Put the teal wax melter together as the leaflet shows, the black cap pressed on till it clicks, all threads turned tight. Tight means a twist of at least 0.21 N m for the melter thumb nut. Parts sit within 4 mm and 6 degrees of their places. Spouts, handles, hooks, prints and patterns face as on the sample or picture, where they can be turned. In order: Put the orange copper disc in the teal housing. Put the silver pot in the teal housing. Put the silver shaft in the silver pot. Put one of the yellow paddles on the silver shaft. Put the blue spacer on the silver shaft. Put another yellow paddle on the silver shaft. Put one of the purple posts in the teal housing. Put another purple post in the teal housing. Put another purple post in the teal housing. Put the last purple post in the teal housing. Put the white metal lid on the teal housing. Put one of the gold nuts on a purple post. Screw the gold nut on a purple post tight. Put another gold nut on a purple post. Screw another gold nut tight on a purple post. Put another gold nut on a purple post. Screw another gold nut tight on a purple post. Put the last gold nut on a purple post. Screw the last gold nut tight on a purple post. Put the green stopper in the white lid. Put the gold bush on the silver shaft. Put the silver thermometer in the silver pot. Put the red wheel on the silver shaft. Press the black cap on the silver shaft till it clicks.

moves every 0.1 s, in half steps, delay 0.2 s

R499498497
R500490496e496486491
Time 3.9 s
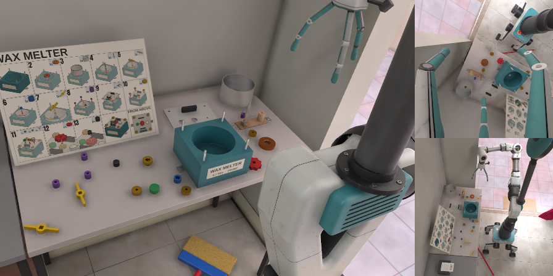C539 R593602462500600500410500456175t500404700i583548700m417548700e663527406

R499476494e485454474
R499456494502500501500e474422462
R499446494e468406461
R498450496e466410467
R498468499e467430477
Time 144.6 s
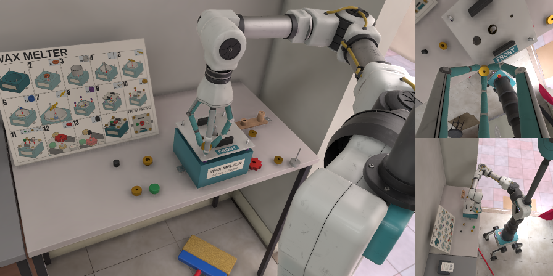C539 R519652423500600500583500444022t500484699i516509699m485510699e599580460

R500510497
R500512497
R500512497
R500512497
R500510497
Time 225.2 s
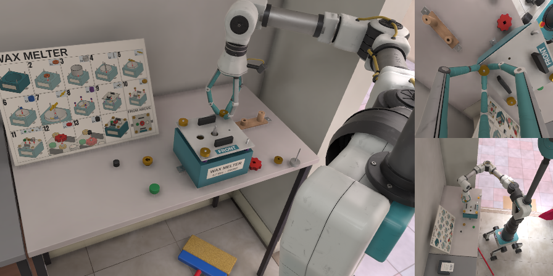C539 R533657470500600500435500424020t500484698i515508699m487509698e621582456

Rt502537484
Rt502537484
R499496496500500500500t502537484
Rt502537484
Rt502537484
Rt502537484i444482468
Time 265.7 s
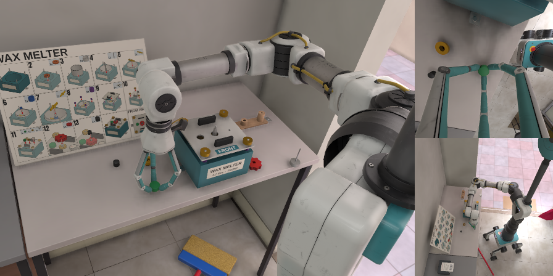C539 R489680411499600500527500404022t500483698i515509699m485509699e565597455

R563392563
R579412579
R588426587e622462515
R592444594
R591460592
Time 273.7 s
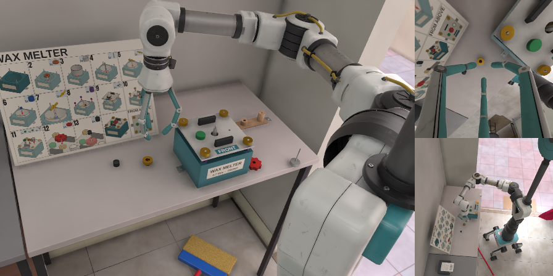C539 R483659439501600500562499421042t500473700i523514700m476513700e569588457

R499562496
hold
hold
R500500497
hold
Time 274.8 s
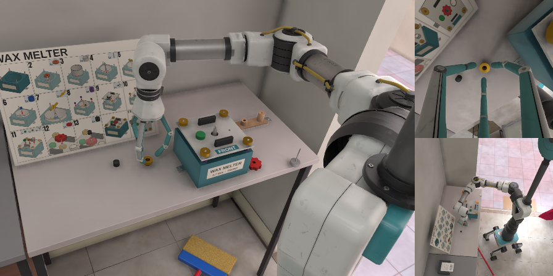C539 R480680438501600500572500431042t500473700i523514700m476513700e566596456

hold
R500502497
Rt500504500i497498500m503498500
Rt500506500i495497500m505497500
Rt500506500m505497500
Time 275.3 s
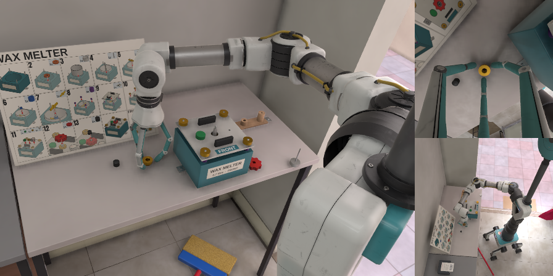C539 R480684438501600500572500431042t500473700i523514700m476513700e566598455

Rt500506500i495497500m505497500
Rt500506500i495497500m505497500
Rt500502500i499499500m505497500
Rt500505498i494497498m506497498
Rt500511496i486492495m513492495
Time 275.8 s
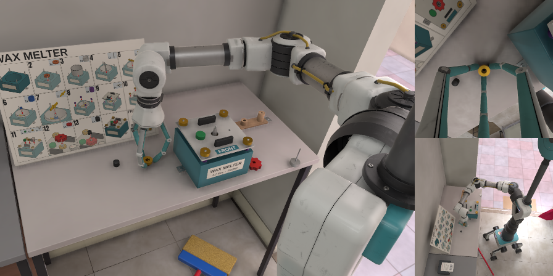C539 R480684438501600500572500431027t500481700i518510700m482510700e566598455

Rt500513495i483491493m515491493
Rt500512496
Ri484491494
Rt500511497
hold
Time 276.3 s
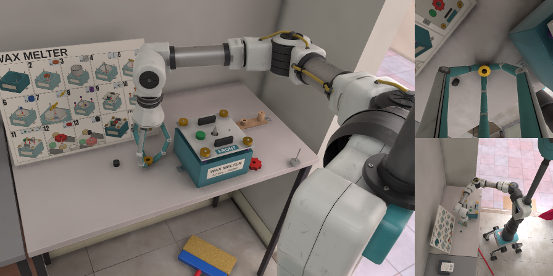C539 R480684438501600500572500431024t500483699i517510699m484510699e566598455

hold
R500468497
R500436497
R500398497
R506376498
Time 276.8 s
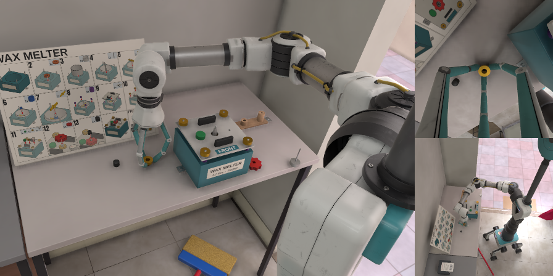C539 R480684438501600500572500431024t500483699i517510699m484509699e566598456

R524368502
R549374506t500513496i483489494m517490494
R581396510t500514496i481488493m519489493
R608420516t500516495i479487492m521488492
R624444519
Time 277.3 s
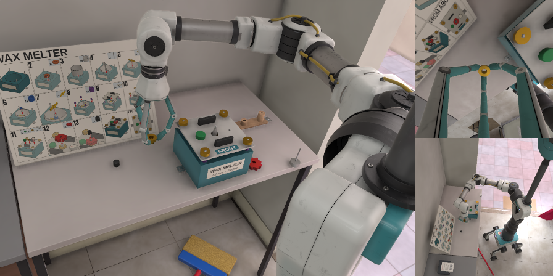C539 R482663439500600500572500431024t500483699i517510699m484509699e570588458

R634458522
R636468520i478488492m520487492
R633474520e637488492
R615486516
R591498510
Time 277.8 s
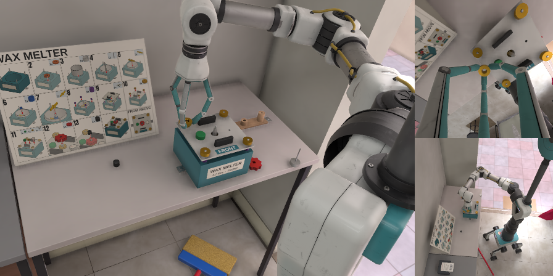C539 R508648443500600500572500430024t500483699i517509699m485510699e595583460

R556504506
hold
hold
hold
hold
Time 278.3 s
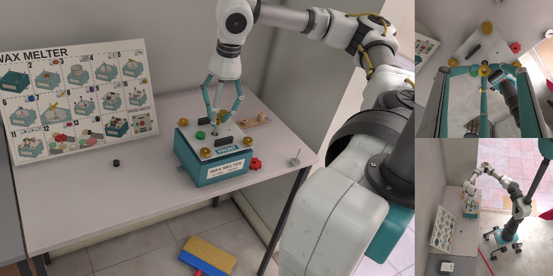C539 R525647446500600500572500431024t500483699i517510699m484509699e613582458

R500498497
R499502498
R500506500
R499510498
R500510497
R500510497
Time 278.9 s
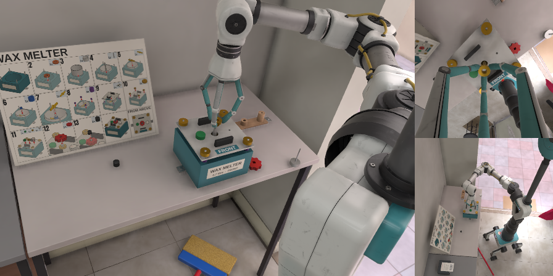C539 R526648446501600500572500431024t500483699i516510699m484509699e613582458

R500510497
R500512497
R500512497
R500510497
R500510497
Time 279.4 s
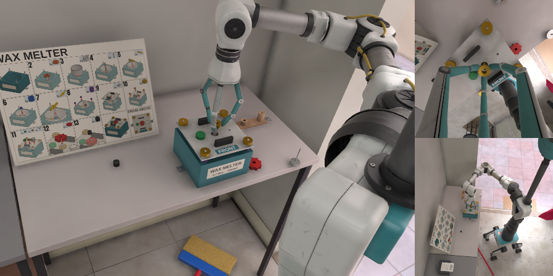C539 R526651447501600500572500431024t500483699i516510699m484509699e613583458

R500508497
R500508497
R500508497
R500508497
R502508499
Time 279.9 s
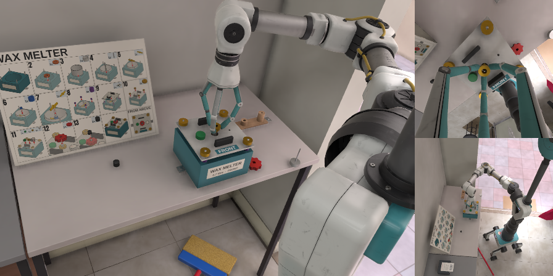C539 R526653447501600500572500431024t500483699i516510699m484509699e613584458

hold
R499502498
Ri478488491
hold
hold
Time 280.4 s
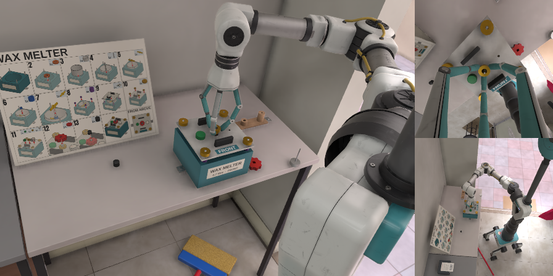C539 R526655447501600500572500431024t500483699i516510699m484509699e613585458

hold
R502498496t500513496i481490493m518490493
Rt500510497i484491494m515491494
R503502498m515491495
R503504498
R500508497
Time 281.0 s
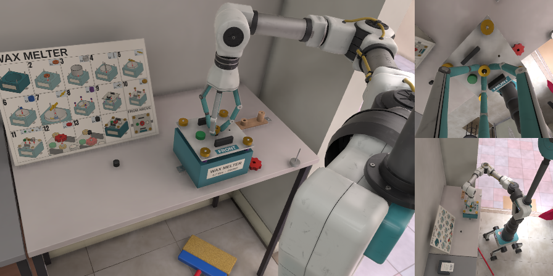C539 R526656447501600500572500431024t500482699i516510699m484509699e613585458

R500508497
R500506497
R500504497
R500498497t500513496i481489493m519490493
R500496497t500514496i480489492m520489492
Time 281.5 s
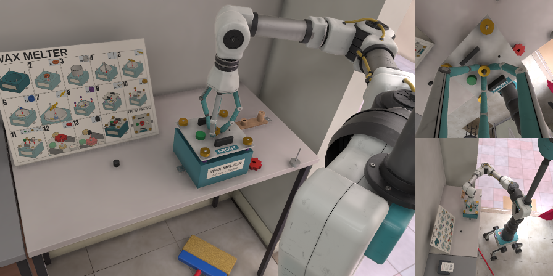C539 R526657447500600500572500431024t500482699i516510699m484509699e614585458

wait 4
Rt500511497i484491494m516491494
Rt500504499i494496498m506497498
Rt500499500i501500500m499500500
Rt500499500i501501500m499501500
Rt500499500i501501500m499501500
Rt500498500i501501500m498501500
Rt500498500i502501500
Rt500498500i501501500m498501500
R500496497t500498500
R500490497i501500500
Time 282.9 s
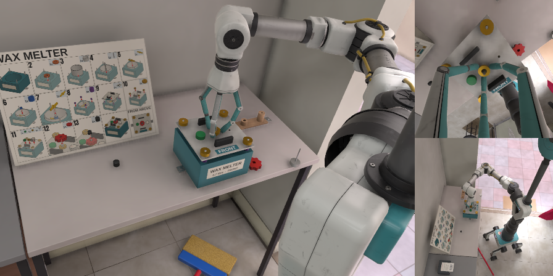C539 R526657447501600500572500431031t500479699i519512699m480511700e614585458

R502482496
R502478496
R502478496
R500484497
hold
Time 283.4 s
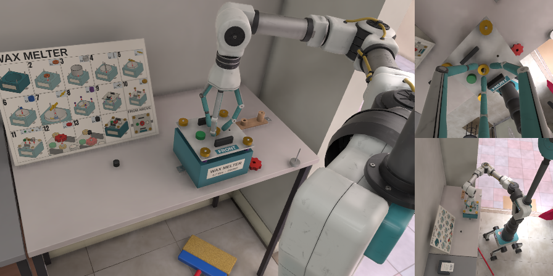C539 R527655447501600500572500431034t500477699i520512699m480512700e614585458

hold
Rt500502500i498499500m503499500
Rt500508500i493496500m507496500
Rt500501500i499499500m502499500
Rt500506498i492495497m509495497
Rt500504500i497498500m504498500
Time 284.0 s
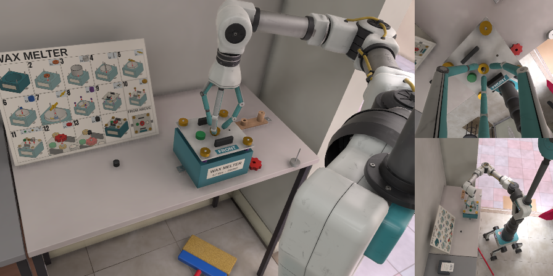C539 R527653447501600500572500431028t500480699i518510699m483510700e614584458

Rt500503501
Rt500502501i499499501m501499501
Rt500504499i495497499m505497498
Rt500511496i487493495m513492495
Rt500501500i499500500m501500500
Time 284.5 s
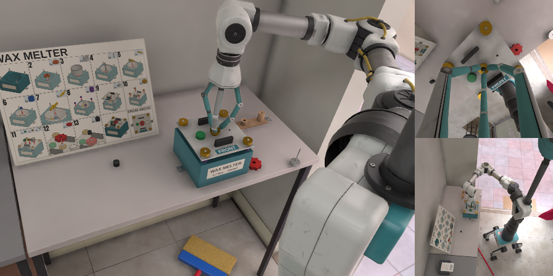C539 R527653447501600500572500431016t500485700i513507699m488507700e614584458

Ri504502502m496503502
Rt500496502i505503502m494503502
Ri502501501m497501501
hold
hold
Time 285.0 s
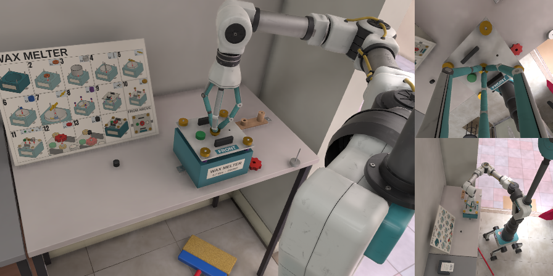C539 R527653447501600500572500431011t500488699i511506699m490506699e614584458

R500500497
R500506497
R500512497
R500514497
R500516497t500501500
R500518497
R500516497
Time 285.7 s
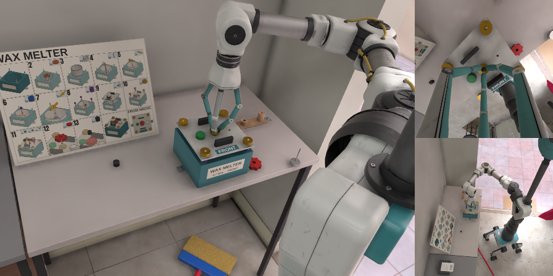C539 R527655447500600500572500431013t500487700i511506699m489506699e614585458

R500516497m501500500
R500518497
R500520497
R500522497i499500501
Rm500499501
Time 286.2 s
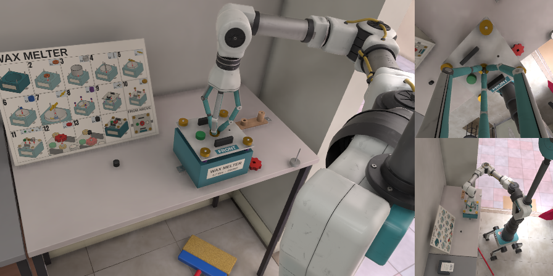C539 R526656447500600501572500430012t500488699i511507699m489507699e614585458

Ri499499501
Rt500499500
Rm500498501
Rm500499501
R500498500500500500500t500502500i496498500m503498500
R504486499t500501500i499499500m501499500
R516472498t500496500i503502500m496502500
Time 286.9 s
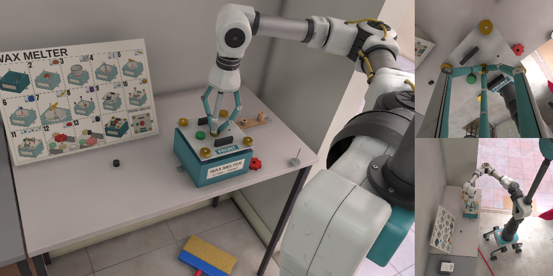C539 R527656447500600500572500430012t500488699i511506699m489507699e614585458

R546458499t500491501i508505501m493504501
R580452501t500497501i503502501m498501501
R608470506
R622492505498498501500m502499500
R628510506
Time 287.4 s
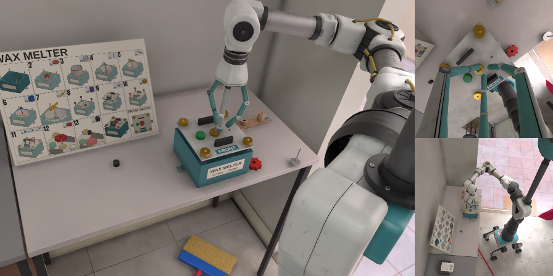C539 R532651447500600501572500430022t500482700i515509700m485509700e621584456

R628520506
R627526509499500498500
R626530507
R626532508
R623534507e606486401
